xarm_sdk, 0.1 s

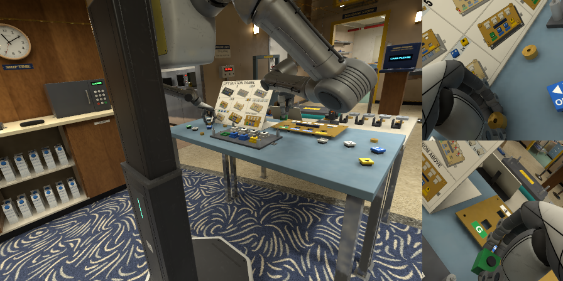R 528 -131 962, 0 -1 -100, 93 36 0, 25, tips 15 29 134, 26 70 135, 6 70 135, -11 47 60. L 496 388 866, 0 0 -100, -87 50 0, 17, tips 16 -32 134, 26 -65 134, 7 -66 135, -11 -46 60. Base. Camera -352 -622 1196, 61 72 -33, 74 -66 -9
right.set_servo_cartesian([528.4, -131.5, 962.0, -179.9, 0.6, 111.2])
right.set_gripper_position(201)
right.move_thumb(15.1, 29.2, 133.7)
right.move_index(25.9, 69.7, 135.4)
right.move_middle(6.4, 70.2, 135.3)
right.move_ring(-10.8, 46.9, 60.1)
left.set_servo_cartesian([496.4, 388.1, 866.3, 179.9, 0.0, -119.9])
left.set_gripper_position(142)
left.move_thumb(15.6, -32.0, 133.6)
left.move_index(25.9, -65.5, 134.2)
left.move_middle(7.1, -65.6, 134.7)
left.move_ring(-11.1, -46.4, 59.9)
base.move(0.0, 0.0, 0.0)

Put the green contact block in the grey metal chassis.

right.set_servo_cartesian([495.0, -73.9, 961.3, -179.7, -0.1, 126.7])
right.set_gripper_position(82)
right.move_thumb(16.8, 49.6, 127.5)
right.move_index(24.4, 58.9, 132.3)
right.move_middle(5.9, 60.4, 131.8)
right.move_ring(-10.8, 47.0, 60.1)
left.set_servo_cartesian([496.2, 387.9, 866.6, 179.9, 0.0, -119.9])
left.set_gripper_position(21)
left.move_thumb(10.6, -51.1, 127.6)
left.move_index(23.8, -54.5, 130.1)
left.move_middle(7.2, -58.7, 132.1)
left.move_ring(-11.0, -46.4, 59.9)
base.move(0.1, 0.1, 0.0)
